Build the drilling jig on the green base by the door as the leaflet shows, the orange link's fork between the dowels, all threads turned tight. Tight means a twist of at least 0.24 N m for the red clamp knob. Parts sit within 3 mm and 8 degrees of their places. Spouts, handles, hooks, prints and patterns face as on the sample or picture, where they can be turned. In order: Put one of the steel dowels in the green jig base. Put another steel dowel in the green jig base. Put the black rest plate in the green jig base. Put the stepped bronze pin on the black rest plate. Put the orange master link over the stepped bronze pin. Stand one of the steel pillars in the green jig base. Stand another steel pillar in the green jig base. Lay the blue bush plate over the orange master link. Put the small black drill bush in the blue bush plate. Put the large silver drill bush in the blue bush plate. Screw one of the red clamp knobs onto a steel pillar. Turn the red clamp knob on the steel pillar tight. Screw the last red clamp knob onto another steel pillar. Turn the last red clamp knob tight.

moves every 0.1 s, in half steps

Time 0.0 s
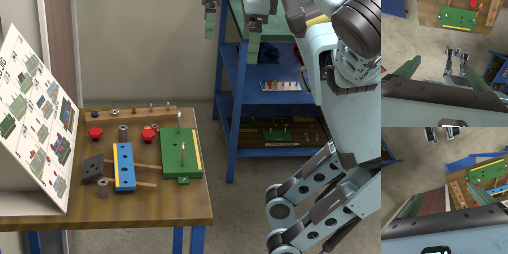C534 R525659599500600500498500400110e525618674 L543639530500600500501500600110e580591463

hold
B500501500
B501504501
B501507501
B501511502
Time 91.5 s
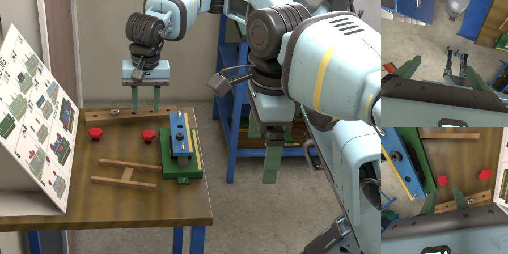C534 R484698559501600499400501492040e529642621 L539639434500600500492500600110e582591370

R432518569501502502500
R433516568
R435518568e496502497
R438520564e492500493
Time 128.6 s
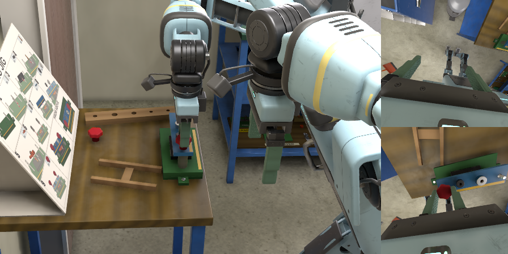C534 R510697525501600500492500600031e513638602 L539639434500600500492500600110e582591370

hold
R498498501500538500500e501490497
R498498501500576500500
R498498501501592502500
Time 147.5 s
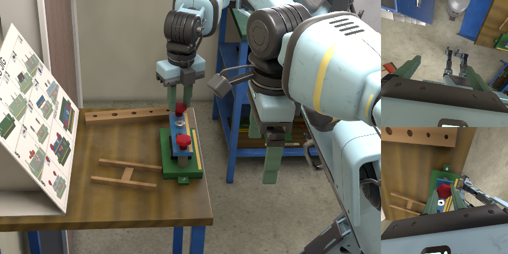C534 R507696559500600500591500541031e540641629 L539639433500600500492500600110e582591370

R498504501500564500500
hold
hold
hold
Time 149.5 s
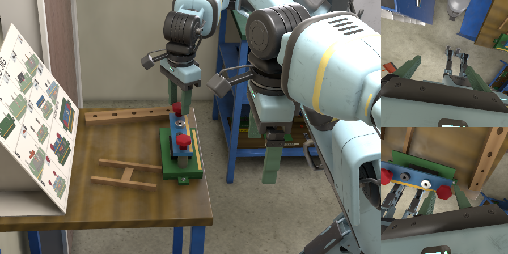C534 R507696559501600500436500577046e540642629 L539639434500600500492500600110e582591370

R500500500500390500500e499498498
R500500500500390500500
R500500500500390500500
R500500500499392498500
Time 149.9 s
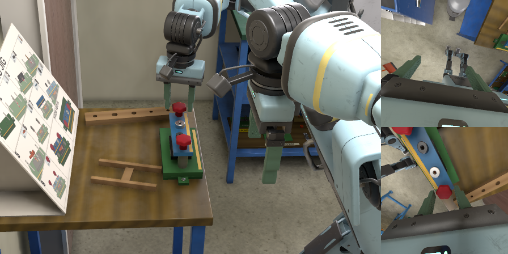C534 R507696559500600500401500517046e540642629 L539639434500600500492500600110e582591370

R500500500499392498500e500498500
R500500500500392500500
R500500500500390500500
R500502500500390500500
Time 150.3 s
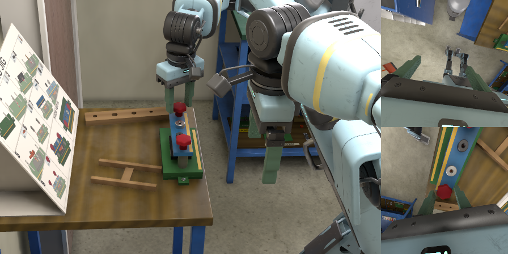C534 R507696559501600500426501433046e540643629 L539639434500600500492500600110e582591370

R500500500500392500500e500498500
R500500500500390500500
R500500500500390500500
R500500500500392500500
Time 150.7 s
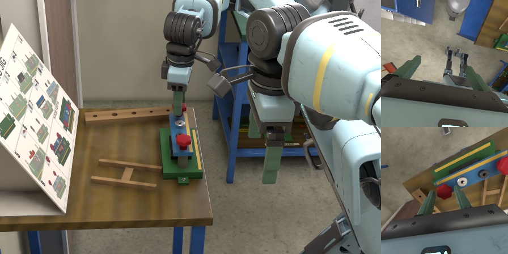C534 R507696559500600500487500401046e540643629 L539639434500600500492500600110e582591370

R500500500500392500500e500496500
R500500500499390498500
R500500500500414500500
R500500500500458500500
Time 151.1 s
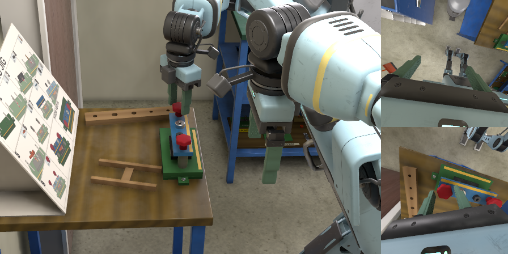C534 R507696559500600500560500420046e540643629 L539639434500600500492500600110e582591370

hold
hold
R500500500500500500460
R500500500500500500460
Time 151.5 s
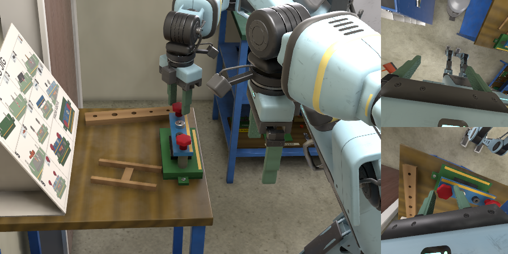C534 R507696559501600500561499421037e540643629 L539639434500600500492500600110e582591370

R500500500500500500460
R498500501500500500490
R498500501500526500490
R498500501500570500490
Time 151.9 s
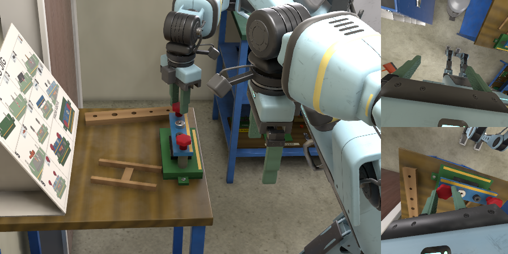C534 R507696559501600500550499413033e540643629 L539639434500600500492500600110e582591370

R498500501500602500500e499496498
R498500501500612500500
R498500501500614500500
R498500501500612500500e499498498
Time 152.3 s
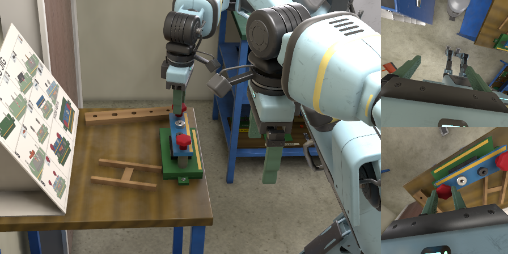C534 R507696559501600500471500404033e540643629 L539639434500600500492500600110e582591370

R498500501500612500500
R498500501500614500500
R498500501500614500500e503494501
R498498501500612500500
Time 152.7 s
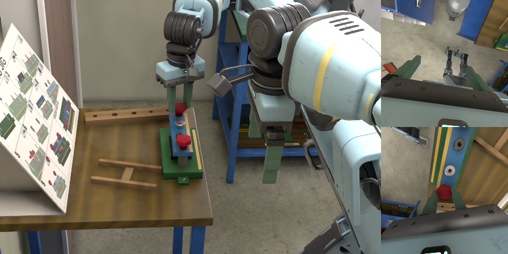C534 R507696559501600500415500448033e540643629 L539639434500600500492500600110e582591370

R498498501502614499500
R498498501502614499500
R498498501500614500500e500494500
R498498501500614500500
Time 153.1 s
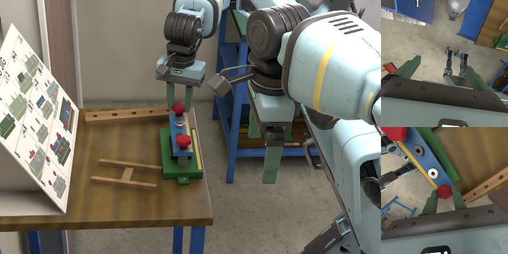C534 R507696559500600500408500538033e540642629 L539639434500600500492500600110e582591370

R498498501500612500500
R498498501500612500500
R498498501500614500500e500494500
R498498501500614500500
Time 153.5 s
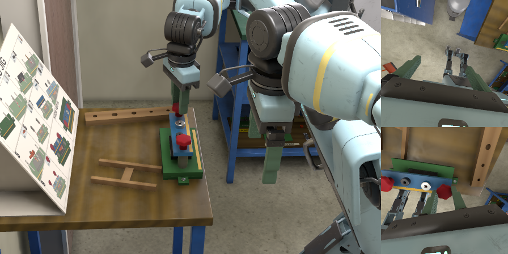C534 R507696559500600500466500594033e540642629 L539639433500600500492500600110e582591370

R498498501500614500500
R498498501500614500500
R498498501500612500500e500494500
R498498501500614500500
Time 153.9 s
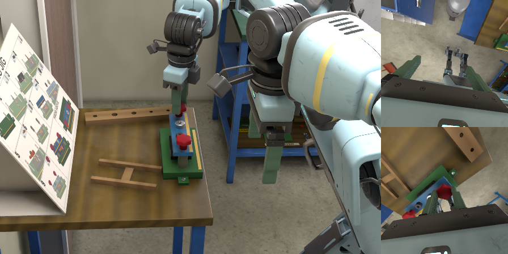C534 R507696559500600500537500593033e540642629 L539639434500600500492500600110e582591370

R498498501500614500500
R498498501500614500500
R498498501500612500500e500494500
R498498501500612500500
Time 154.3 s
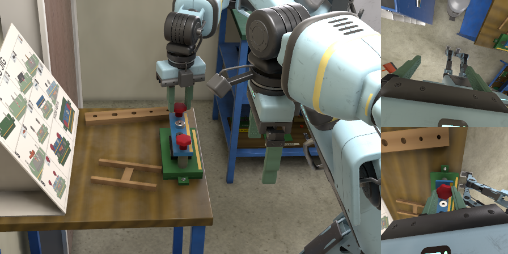C534 R507697559501600500597499525033e540641629 L539639434500600500492500600110e582591370

R498498501500588500500
R498498501500546500500
hold
hold
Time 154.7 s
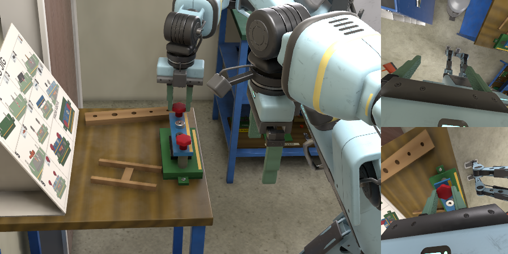C534 R507697559501600500600499495033e540642629 L539639434500600500492500600110e582591370

R498498501500498500513
hold
hold
R501500502500500500500
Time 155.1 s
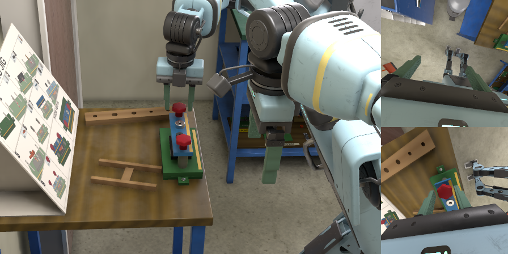C534 R507696559501600500600499495046e540641629 L539639434500600500492500600110e582591370

R501500502500492500500
R500500500500456500500
R500500500500416500500e499496498
R500500500500394500500
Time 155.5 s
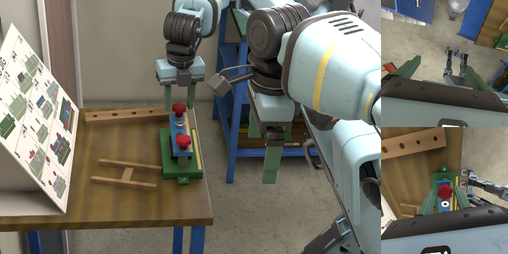C534 R507696559501600500593500536046e540641629 L539639434500600500492500600110e582591370

R500500500500390500500
R500500500500392500500
R500500500500392500500e501498502
R500500500500390500500
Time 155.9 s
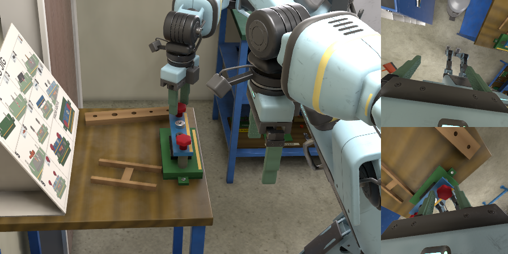C534 R507696559501600500548500588046e540642629 L539639434500600500492500600110e582591370

R500500500500390500500
R500500500500390500500
R500500500500392500500e500498500
R500500500500392500500
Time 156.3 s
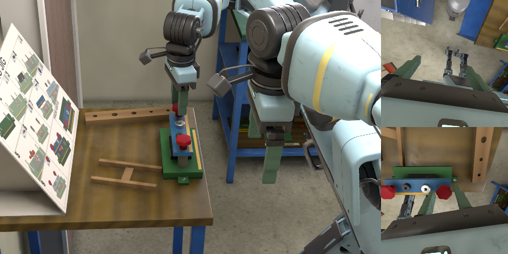C534 R507696559500600500461500592046e540642629 L539639434500600500492500600110e582591370

R500500500500390500500
R502500499500390500500
R500498500500392500500e500496500
R500500500500390500500
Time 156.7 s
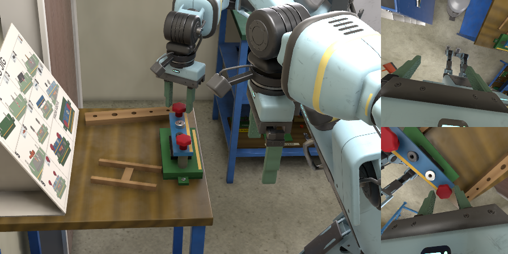C534 R507696559500600500406500535046e540642629 L539639434500600500492500600110e582591370

R500500500500390500500
R500500500499392498500
R500500500499392498500e500498500
R500502500500390500500
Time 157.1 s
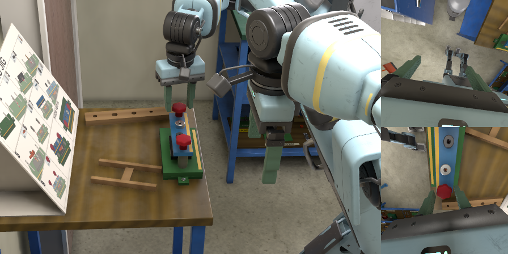C534 R507696559501600500410501457046e540642629 L539639434500600500492500600110e582591370

R500500500500390500500
R500500500500390500500
R500500500500390500500e501500502
R500500500500392500500
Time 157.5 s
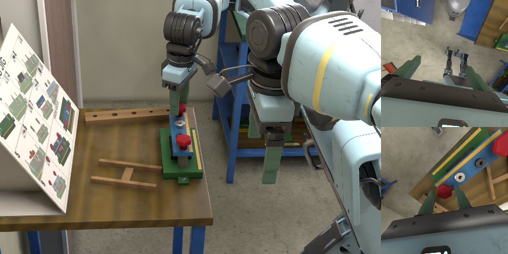C534 R507696559501600500460500408046e540643629 L539639434500600500492500600110e582591370

R500500500500392500500
R500500500500390500500e499500498
R500500500500398500500
R500500500500436500500
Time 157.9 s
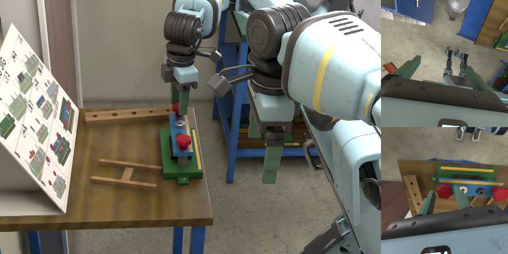C534 R507696559500600500536500407046e540643629 L539639434500600500492500600110e582591370

R500500500500476500500
hold
R500500500500500500460
R500500500500502500460
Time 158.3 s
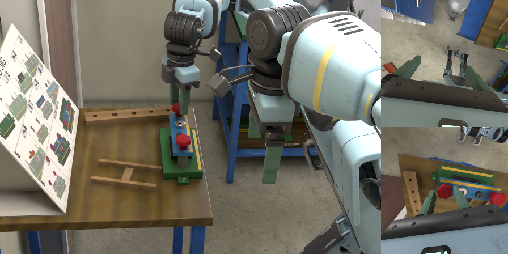C534 R507696559500600500546500411043e540643629 L539639434500600500492500600110e582591370

R500500500500502500460
R498500501500500500490
R498500501500506500490
R498500501500544500490
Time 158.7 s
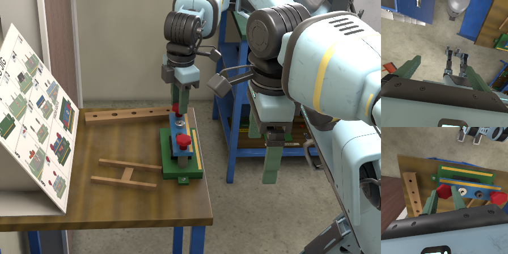C534 R507696559500600500541500409033e540643629 L539639434500600500492500600110e582591370

R498500501500586500500e500494500
R498500501500606500500
R498500501500610500500
R498500501500610500500
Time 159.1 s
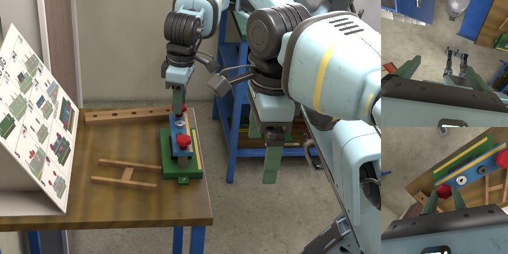C534 R507696559500600500467500406033e540643629 L539639434500600500492500600110e582591370

R498500501500612500500e500494500
R498500501500612500500
R498500501500610500500
R498498501500610500500
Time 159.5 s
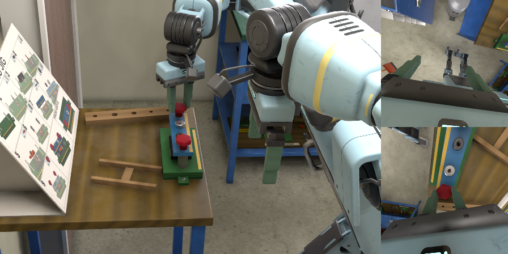C534 R507696559500600500409500458033e540643629 L539639434500600500492500600110e582591370

R498498501500610500500e499496498
R498498501500610500500
R498498501500610500500
R498498501500610500500e499496498
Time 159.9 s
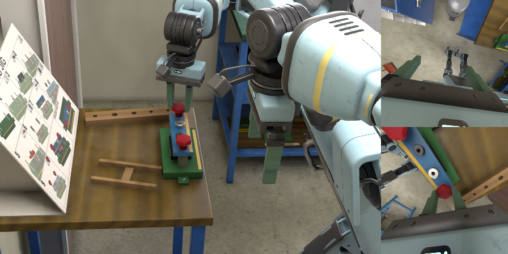C534 R507696559500600500404500527033e540643629 L539639434500600500492500600110e582591370

R498498501500610500500
R498498501500610500500
R498498501500610500500e499496498
R498498501500610500500
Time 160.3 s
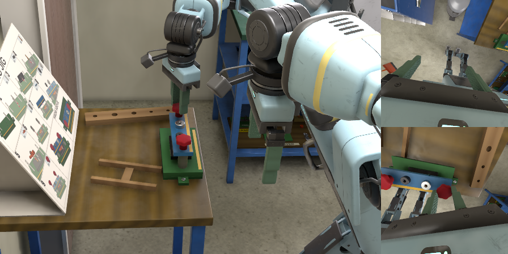C534 R507696559500600500453500588033e540642629 L539639434500600500492500600110e582591370

R498498501500610500500
R498498501500610500500
R498498501500610500500e500494500
R498498501500610500500
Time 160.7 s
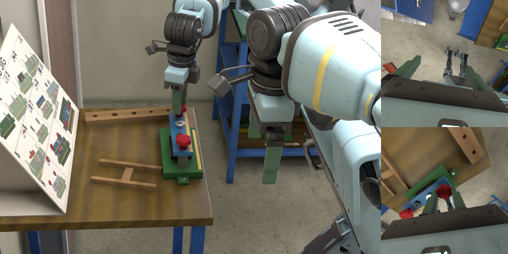C534 R507696559501600500540500592033e540642629 L539639434500600500492500600110e582591370

R498498501500610500500
R498498501500610500500
R498498501500610500500e500494500
R498498501500610500500
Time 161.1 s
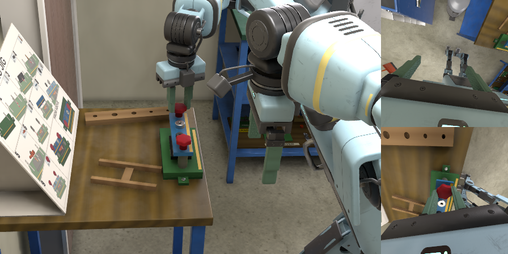C534 R507697559501600500590500544033e540642629 L539639434500600500492500600110e582591370

R498498501500604500500
R498498501500566500500
R498498501500526500500
hold
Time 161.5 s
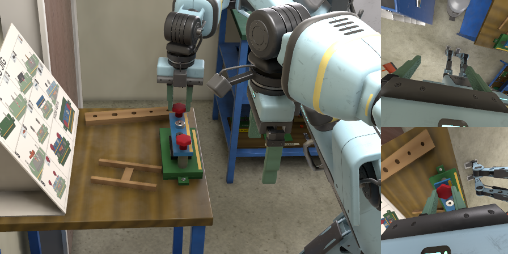C534 R507697559501600500600499495033e540642629 L539639434500600500492500600110e582591370

hold
R498498501500498500513
hold
hold
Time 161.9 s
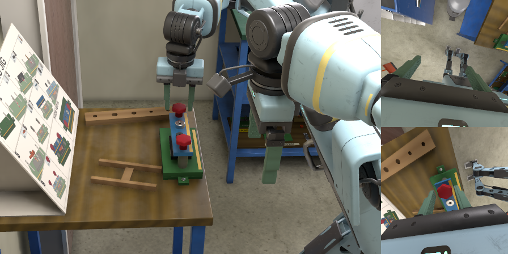C534 R507696559500600500600500496046e540642629 L539639434500600500492500600110e582591370

hold
R500500500500492500500
R500500500500456500500
R501500502500418500500e503496501
